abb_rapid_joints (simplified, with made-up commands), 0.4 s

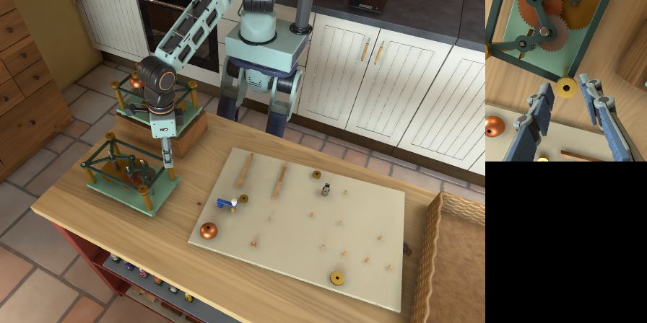R joints -19 51 -31 75 25 58 37, 644 -11 962, 5 -6 -100, -79 -61 0, 38. Torso joints 402. Base. Camera 1120 446 1703, -58 -26 -77, -43 90 1
MoveAbsJ [-18.8,50.8,-31.4,75.2,24.6,58.0,37.4], v10, fine, tool0;
g_MoveTo 37.9;
Set_torso [402.1];
Set_base [0.0,0.0,0.0];

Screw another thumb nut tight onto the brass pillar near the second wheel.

MoveAbsJ [-9.8,47.8,-18.5,75.9,17.0,55.7,-12.5], v150, fine, tool0;
Set_base [0.0,-0.1,0.0];
